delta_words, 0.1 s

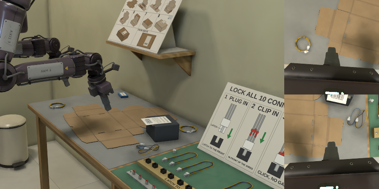R -126 488 1362, 28 94 20, 58 0 -82, 0. L -355 488 1689, 28 94 20, 58 0 -82, 0. Base. Camera 1452, 1 30 95, 100 -3 0

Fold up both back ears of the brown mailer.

R right 0 L right 0 open 1 B506550462
